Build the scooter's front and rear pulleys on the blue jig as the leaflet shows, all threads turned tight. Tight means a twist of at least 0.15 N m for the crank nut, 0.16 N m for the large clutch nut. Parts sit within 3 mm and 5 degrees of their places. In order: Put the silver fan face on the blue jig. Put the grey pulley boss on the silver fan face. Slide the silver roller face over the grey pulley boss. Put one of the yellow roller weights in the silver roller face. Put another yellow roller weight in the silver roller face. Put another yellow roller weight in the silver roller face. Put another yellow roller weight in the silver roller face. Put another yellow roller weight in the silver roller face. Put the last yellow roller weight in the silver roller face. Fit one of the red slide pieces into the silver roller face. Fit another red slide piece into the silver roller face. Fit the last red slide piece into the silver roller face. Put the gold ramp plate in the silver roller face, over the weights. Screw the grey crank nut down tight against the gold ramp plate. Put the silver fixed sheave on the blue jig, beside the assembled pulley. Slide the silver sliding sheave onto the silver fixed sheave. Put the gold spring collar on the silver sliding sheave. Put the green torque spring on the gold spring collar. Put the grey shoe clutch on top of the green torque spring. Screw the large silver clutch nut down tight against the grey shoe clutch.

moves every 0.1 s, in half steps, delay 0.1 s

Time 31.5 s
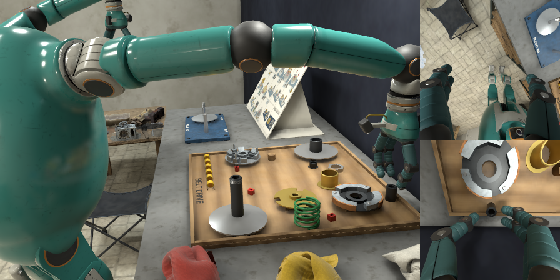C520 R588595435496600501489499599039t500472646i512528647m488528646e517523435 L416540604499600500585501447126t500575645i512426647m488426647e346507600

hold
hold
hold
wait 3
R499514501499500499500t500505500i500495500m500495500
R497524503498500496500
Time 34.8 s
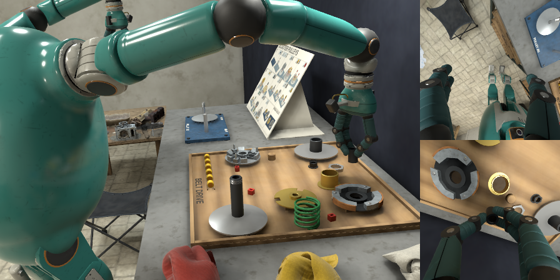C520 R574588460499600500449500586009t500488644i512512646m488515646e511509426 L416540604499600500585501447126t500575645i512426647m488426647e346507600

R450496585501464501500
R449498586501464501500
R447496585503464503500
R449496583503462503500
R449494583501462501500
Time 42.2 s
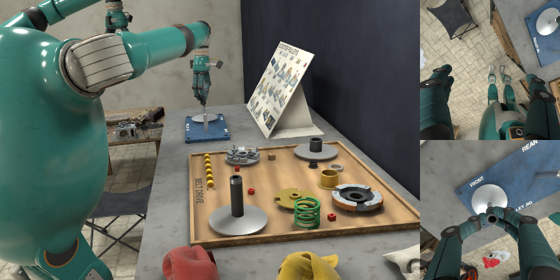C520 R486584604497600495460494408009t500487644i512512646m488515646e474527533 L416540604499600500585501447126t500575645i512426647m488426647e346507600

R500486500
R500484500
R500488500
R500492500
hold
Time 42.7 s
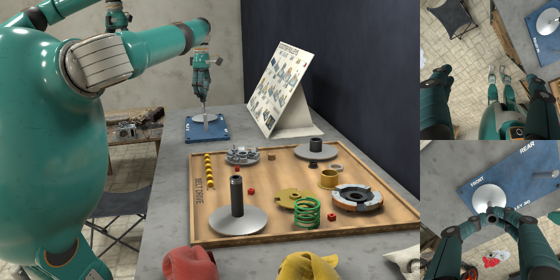C520 R486581604497600495460494408009t500487644i512512646m488515646e474525533 L416540604499600500585501447126t500575645i512426647m488426647e346507600

hold
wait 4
R500508500
R500514500501500501500
R499514501t500527486m500471484
R500510500
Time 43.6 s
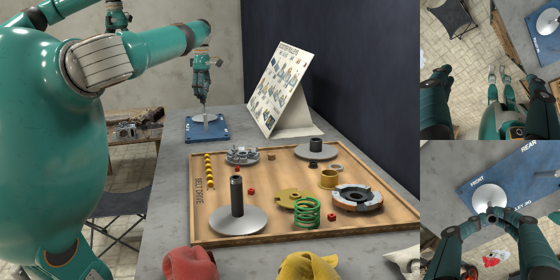C520 R486583604497600495460494408009t500487644i512512646m488515646e475526533 L416540604499600500585501447126t500575645i512426647m488426647e346507600

hold
hold
hold
R500494500
R500488500
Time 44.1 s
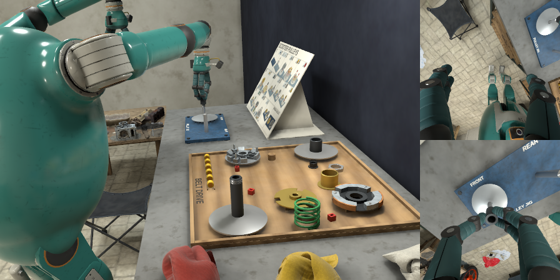C520 R486584604497600495460494408009t500487645i512511646m488514646e475526533 L416540604499600500585501447126t500575645i512426647m488426647e346507600

R500486500
R500488500
R500492500
hold
hold
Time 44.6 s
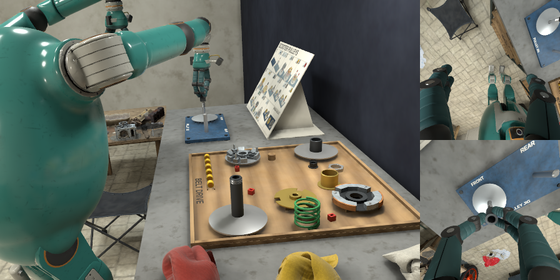C520 R486581604497600495460494408009t500486645i512511646m488514646e475525533 L416540604499600500585501447126t500575645i512426647m488426647e346507600

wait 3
Rt500528485i500480490m500473486
hold
hold
R500506500504500496500
R500512497507500493500
R500514494505500494500
R497512497
hold
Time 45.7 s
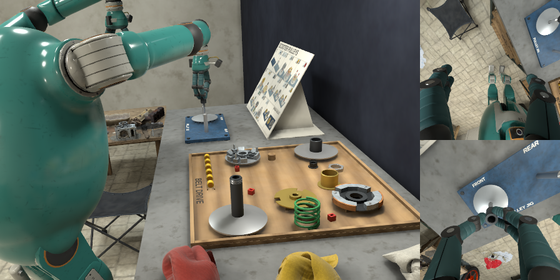C520 R487583603501600499460499408009t500486645i512511646m488514646e482526529 L416540604499600500585501447126t500575645i512426647m488426647e346507600

hold
hold
R500492500
R500486500
R500484500
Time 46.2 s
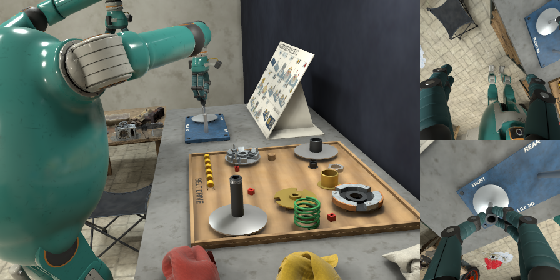C520 R486583603501600499460499408009t500486645i512511646m488514646e482526529 L416540604499600500585501447126t500575645i512426647m488426647e346507600

R501488501
R501494501
R500498500
hold
hold
hold
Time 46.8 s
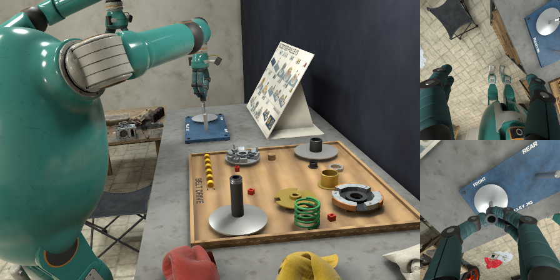C520 R486581604501600499460499408009t500486645i512511646m488514646e481524529 L416540604499600500585501447126t500575645i512426647m488426647e346507600

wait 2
R500506500
R500514500
R500516500
R500510500
R500504500
hold
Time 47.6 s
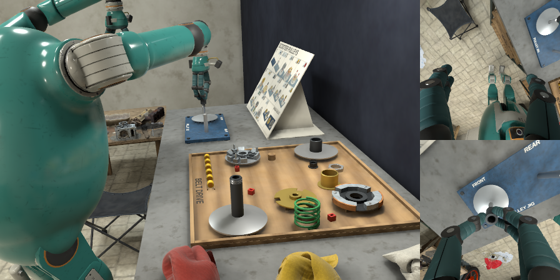C520 R486584603501600499460499408009t500486645i512511646m488514646e482526529 L416540604499600500585501447126t500575645i512426647m488426647e346507600

hold
R500494500
R500486500
R497484500t500529484
R497488500
R500494500
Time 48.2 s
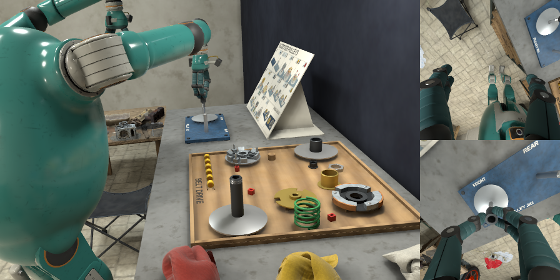C520 R486582603501600499460499408009t500486645i512511646m488514646e482525529 L416540604499600500585501447126t500575645i512426647m488426647e346507600

hold
hold
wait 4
R500506500
R499512501
R499514501
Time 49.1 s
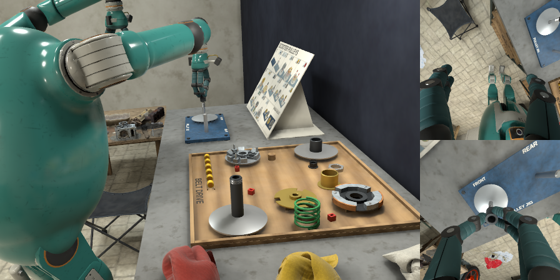C520 R486581603501600499460499408009t500487645i512511646m488514646e482525529 L416540604499600500585501447126t500575645i512426647m488426647e346507600

R500510500
R500506500
hold
hold
R500492500
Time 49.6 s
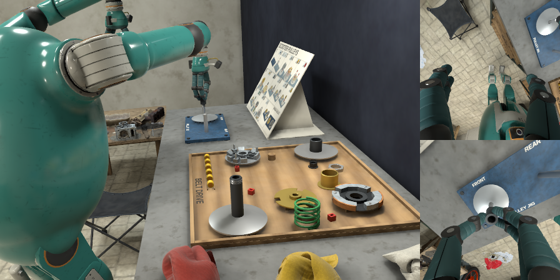C520 R486584604501600499460499408009t500487645i512511646m488514646e481526529 L416540604499600500585501447126t500575645i512426647m488426647e346507600

R500486500
R500484500
R499488499
hold
R501498499
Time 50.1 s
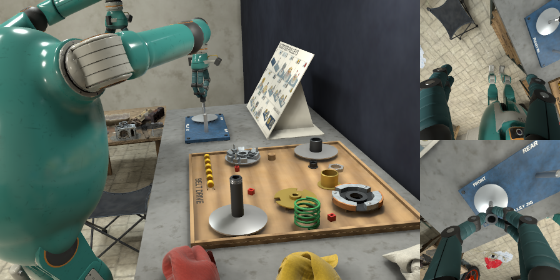C520 R486581604501600499460500408009t500487645i512511646m488514646e482524529 L416540604499600500585501447126t500575645i512426647m488426647e346507600

hold
hold
hold
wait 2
R499508501
R499514501
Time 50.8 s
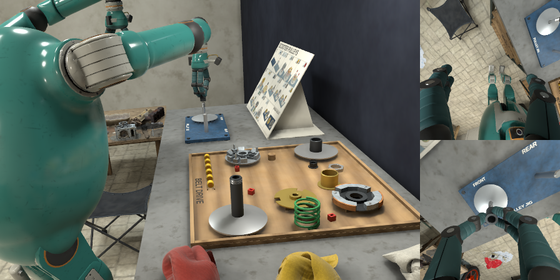C520 R486581603501600499460499408009t500487645i512511646m488514646e482524529 L416540604499600500585501447126t500575645i512426647m488426647e346507600

R500516500
R500512500
hold
hold
hold
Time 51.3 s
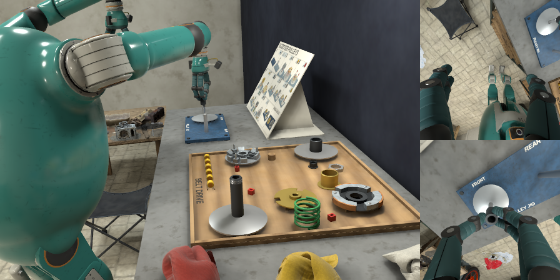C520 R486584603501600499460499408009t500487645i512511646m488514646e482526529 L416540604499600500585501447126t500575645i512426647m488426647e346507600

R500520500
R500540500
R500546500
R499540501
R499530499
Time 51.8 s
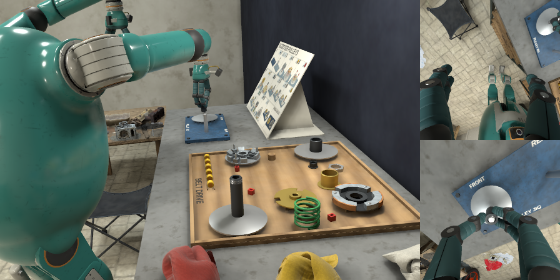C520 R486592604501600499460499408009t500487645i512511646m488514646e482530529 L416540605499600500585501447126t500575645i512426647m488426647e346507600

R499520499
R500510500
hold
hold
hold
Rt500523488i500485493m500479490
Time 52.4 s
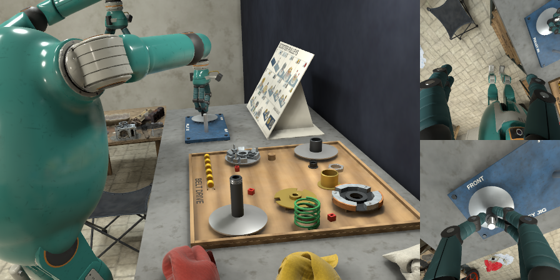C520 R486595604501600499460500408009t500487645i512511646m488514645e481532529 L416540604499600500585501447126t500575645i512426647m488426647e346507600

R500500500500502500500t500508497i500495498m500493497
R500480500t500499500i500501500m500501500
R499456499t500498500i500502500m500502500
R500434497t500497500i500503500m500503500
R501432490500502500500t500497500i500504500m500503500
R509454464500508500500t500487499i500514500m500513500
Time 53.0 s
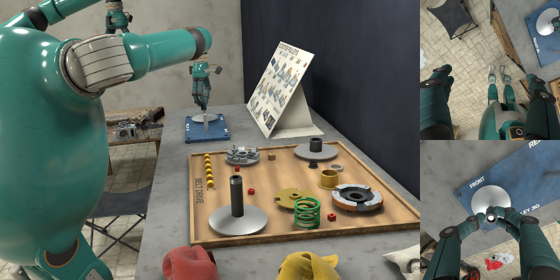C520 R486587603501600499460500409015t500483646i512514646m488517646e483528529 L416540604499600500585501447126t500575645i512426647m488426647e346507600

R519480433500512500500t500480499i500521500m500520500
R529498411500514500500t500475500i500526501m500526501
R528508403499516501500t500474500i500528500m500528500
R526514400499518501500t500473500i500529500m500528500
R526512400499518501500t500480500i500522499
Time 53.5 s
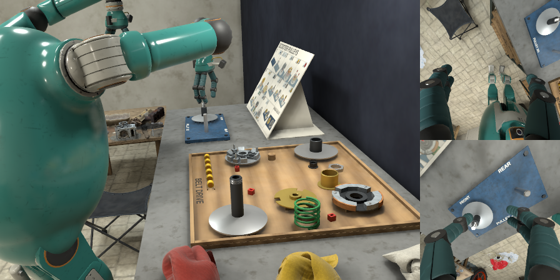C520 R492582585501600500450500414068t500457646i512541647m488544647e502524511 L416540604499600500585501447126t500575645i512426647m488426647e346507600

R528512400499516501500t500487500
R528512400499516501500
R528512400499516501500i500502500
R528512400499516501500
R527512402499516501500
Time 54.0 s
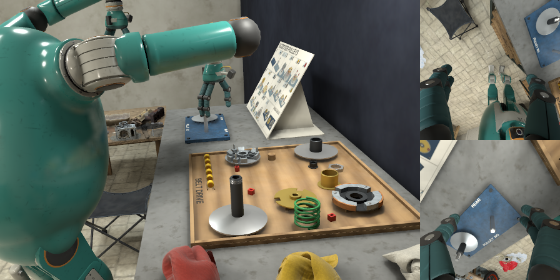C520 R499585557501600500436500423109t500436646i512562646m488563647e517523484 L416540604499600500585501447126t500575645i512426647m488426647e346507600

R527512402499516501500
R527510402500516500500
R528508400500518500500
R528506400499518501500
R527506402499516501500
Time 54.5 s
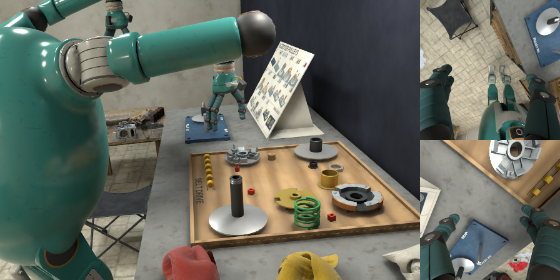C520 R508588526500600500423500436110t500436646i512563647m488563647e519517451 L416540604499600500585501447126t500575645i512426647m488426647e346507600

R527506404500516500500
R524510410500514500500
R519518433499512501500
R512526461499508501500
R505524483500504500500
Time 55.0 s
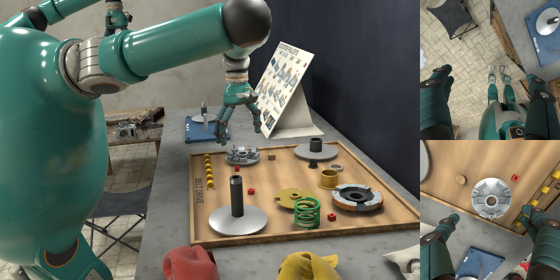C520 R513591505500600500416500446110t500436646i512563647m488563647e514511433 L416540604499600500585501447126t500575645i512426647m488426647e346507600

R501518496
R501510499
R500504500
hold
hold
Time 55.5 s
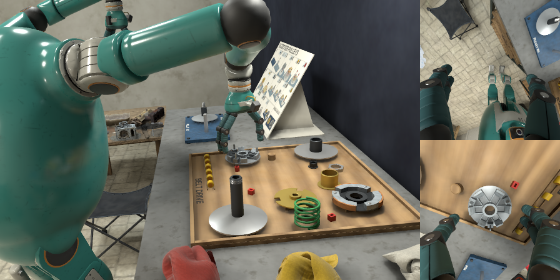C520 R514595503500600500415500447110t500436646i512563647m488563647e514511432 L416540604499600500585501447126t500575645i512426647m488426647e346507600

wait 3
R501518501
R503534503499500499500
R503540500
R501536499
R500528500
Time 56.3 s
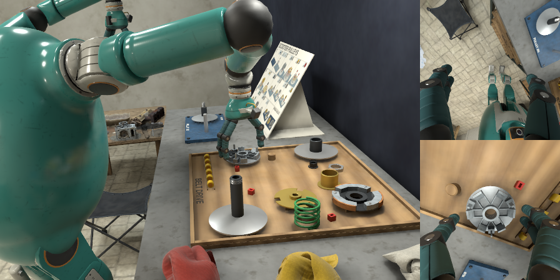C520 R514601503500600499415500448110t500436646i512563647m488563647e515513434 L416540604499600500585501447126t500575645i512426647m488426647e346507600

R500518500
R500508500
hold
hold
Rt500506500i500495500m500495500
hold
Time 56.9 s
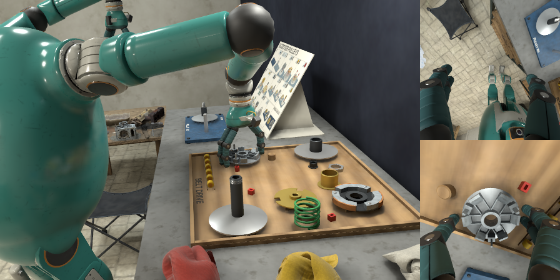C520 R514605503500600499415500447110t500436646i512563647m488563647e516515435 L416540604499600500585501447126t500575645i512426647m488426647e346507600

Ri500495500m500495500
Ri500495500m500495500
Rt500501500i500495500m500495500
Rt500502500i500495500m500494500
Rt500503500i500500501m500494500
Ri500501500m500499500
Rt500511501i500489501m500490501
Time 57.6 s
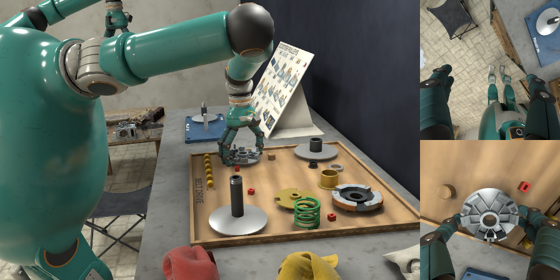C520 R514605503500600499415500447095t500443646i512556647m488555646e516515435 L416540604499600500585501447126t500575645i512426647m488426647e346507600

Rt500525500i500477500m500479501
Rt500537497i500468498m500470499
Rt500536496i500470498
Rt500538495i500470497m500470497
hold
Ri500469497
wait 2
R500480500
R499458504
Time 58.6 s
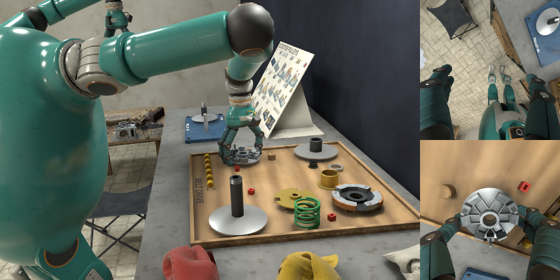C520 R514605503500600499415500447091t500445646i512553647m488553647e516515435 L416540604499600500585501447126t500575645i512426647m488426647e346507600

R494448521500492500500
R487450543500482500500e509498528
R481462570500474500500e517510555
R476474590500470500500e522522579
R472484597499470501500e521528591
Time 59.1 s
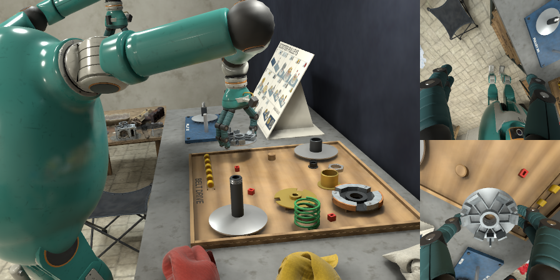C520 R512593512500600499422500438091t500445646i512553647m488553647e517514440 L416540604499600500585501447126t500575645i512426647m488426647e346506599

R472482600500470500500e514526593
R472478597501470499500e505520593
R470476596501470499500e498514595
R470478596500470500500e493512595
R472476597500470500500
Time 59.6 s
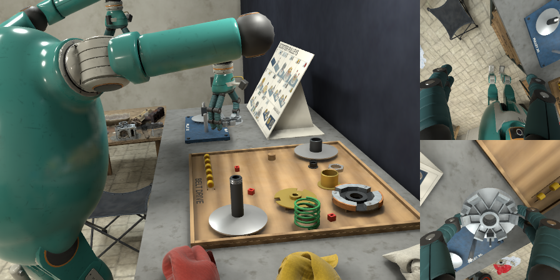C520 R504588539501600499443500418091t500445646i512553647m488553647e520521467 L416540604499600500585501447126t500575645i512426647m488426647e346507599

R472476597501470499500
R470480596501470499500
R470484596500470500500
R472486597500470500500
R472488597503470500500
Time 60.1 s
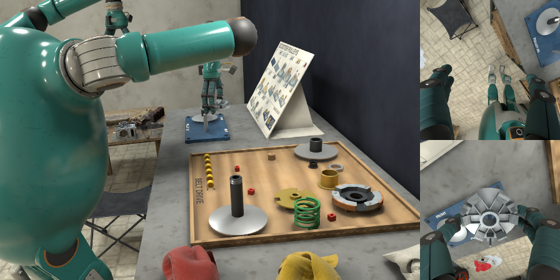C520 R496583566501600499470499405091t500445646i512553647m488553647e513523493 L416540604499600500585501447126t500575645i512426647m488426647e346507600

R472490597503470500500
R472490597501470499500
R473492596501472499500
R477502586501474499500
R482514568501478499500
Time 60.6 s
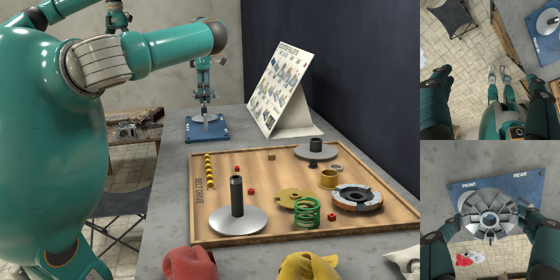C520 R488580593501600499498499400091t500445646i512553647m488553647e495524519 L416540604499600500585501447126t500575645i512426647m488426647e346507600

R491528538501486499500
R499536513503492500500
R503532503
R503520500
hold
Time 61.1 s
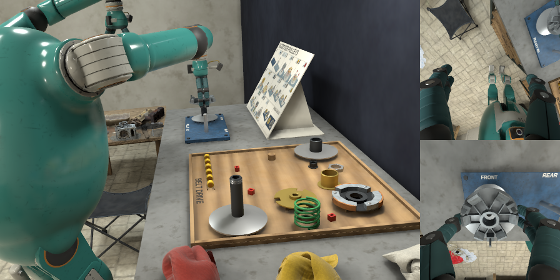C520 R486588603501600500511500401091t500445646i512553647m488552647e484528528 L416540604499600500585501447126t500575645i512426647m488426647e346507600

hold
R500498500
hold
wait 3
R501506499
R501514499
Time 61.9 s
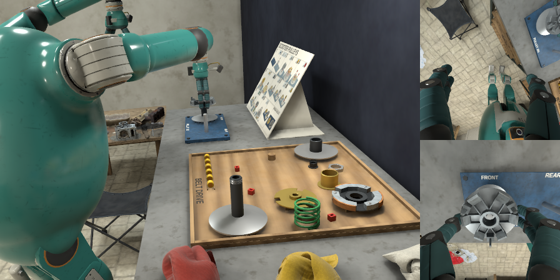C520 R486589603501600500511500401091t500445646i512553647m488552647e484529528 L416540604499600500585501447126t500575645i512426647m488426647e346507600

R501518499
R500512500
R500506500
hold
hold
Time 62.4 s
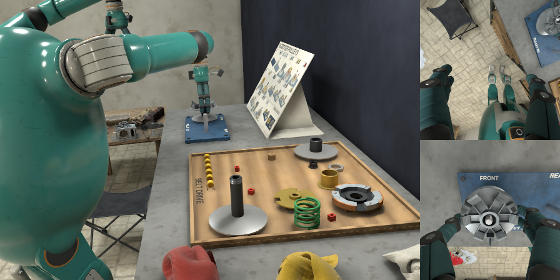C520 R486593603501600500510500401091t500444646i512553647m488552647e484531528 L416540605499600500585501447126t500575645i512426647m488426647e346507600

R499516501
R499530501
R499530499
R501520499
hold
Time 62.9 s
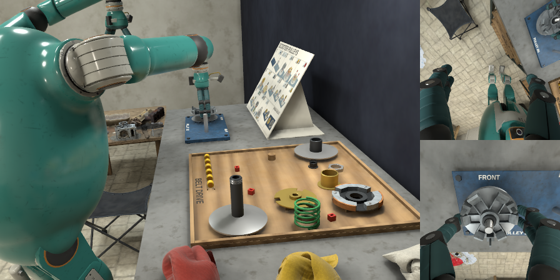C520 R486598603501600500511500401091t500444646i512553647m488552647e484534528 L416540605499600500585501447126t500575645i512426647m488426647e346507600

R500502500
hold
hold
Rt500520500i500485500m500485500
R500498500t500501500i500500501m500500501
R500482500t500499500i500502500m500502500
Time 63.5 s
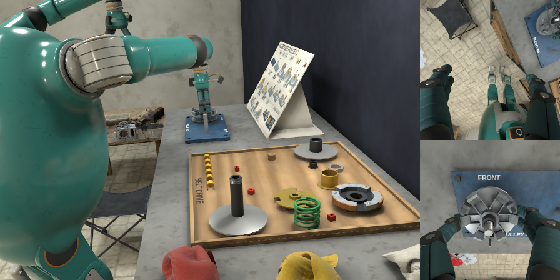C520 R486599603501600500511500401092t500444646i512553647m488553646e483534528 L416540604499600500585501447126t500575645i512426647m488426647e346507600

R500462500t500498500i500503500m500503500
R500434500500500500500t500497500i500503500m500503500
R499420499t500491500i500510500m500510500
R500426500t500493500i500507500m500508500
R500442500t500496500
